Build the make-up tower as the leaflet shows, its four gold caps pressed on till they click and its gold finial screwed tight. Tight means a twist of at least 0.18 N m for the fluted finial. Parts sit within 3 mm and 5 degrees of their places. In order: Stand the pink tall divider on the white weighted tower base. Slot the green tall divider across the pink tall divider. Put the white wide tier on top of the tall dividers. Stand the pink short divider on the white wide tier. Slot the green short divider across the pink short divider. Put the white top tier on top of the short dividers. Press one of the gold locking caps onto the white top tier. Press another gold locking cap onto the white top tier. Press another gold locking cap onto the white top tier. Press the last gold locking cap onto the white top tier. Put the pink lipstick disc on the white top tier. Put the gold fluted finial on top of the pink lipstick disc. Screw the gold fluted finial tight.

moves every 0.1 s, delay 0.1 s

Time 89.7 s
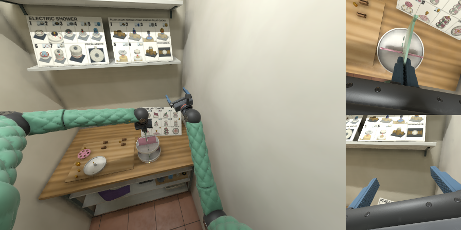C537 R508583416461476589591473533110e553683278 L454657403493594533598500522003e348577328

L502501499
L502505499
L501508499
L500509498
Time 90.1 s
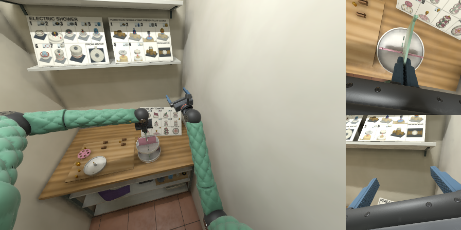C537 R508584416461476589591474533110e554683278 L454658404493594533598500521003e349577329

L500509498
L501509498
L501511499
L501515499e507507505
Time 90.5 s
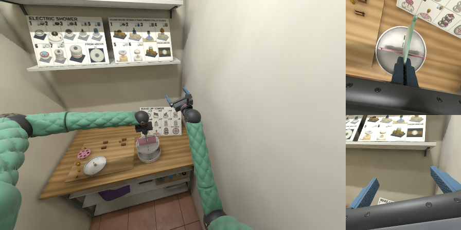C537 R508583416461476589591473533110e554683278 L454663403493594533598500521003e349580329

L501520499e507508505
L501525499
L501526498
L501523498
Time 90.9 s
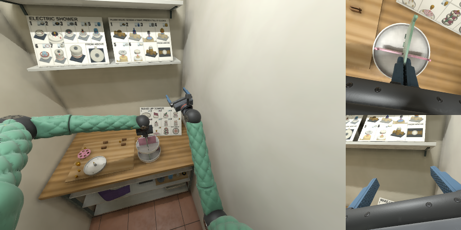C537 R508583416461476589591474533110e554683278 L453672404493594533598500521003e350583329

L501517498
L501510499
L501504499
hold
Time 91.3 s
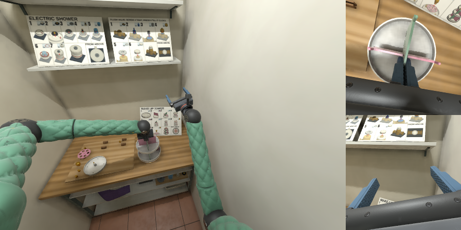C537 R508583416461476589591473533110e554683278 L454680403493594533598500521003e352587329

hold
hold
L501499498
L501500498501499501500
L501502499
